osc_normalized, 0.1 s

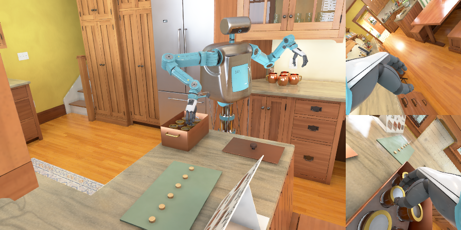R 209 -598 127, -1 0 -100, 39 -92 -1, 34, tips 15 23 124, 24 72 125, 7 71 125. L 326 474 323, 0 0 -100, -99 -15 0, 44, tips 15 -18 124, 24 -76 125, 6 -76 126. Base. Camera 1279 -1594 735, -73 58 -36, 64 77 -5

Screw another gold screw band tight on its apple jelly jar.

[-0.004, 0.000, 0.000, -0.005, -0.009, 0.306, 0.30, 0.000, 0.000, 0.000, 0.000, 0.000, 0.000, 0.000, 0.000, 0.000, 0.000, 0.000, 0.000, 0.000, 0.000, 0.000, 0.09, 0.000, 0.000, 0.000, 0.000, 0.000, 0.000, 0.000, 0.000, 0.000, 0.000, 0.000, 0.000]
